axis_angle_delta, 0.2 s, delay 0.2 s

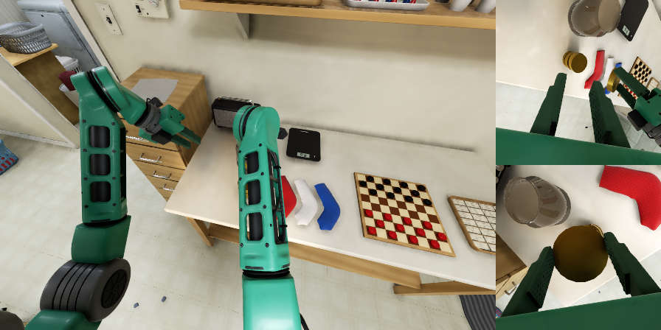R 549 276 226, 30 22 -93, -3 -97 -24, 66. L 429 426 298, 51 -22 -83, 56 -66 51, 32. Base. Camera 255 49 693, 45 40 -80, 67 -74 0

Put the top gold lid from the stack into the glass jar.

right position: 0.5 -1.9 6.4; rotation: 0.50 0.73 -0.46 18.9; gripper: 5.7
left position: 3.4 -7.9 3.8; rotation: -0.48 -0.82 0.30 8.8
base: 0.0 0.0 0.0
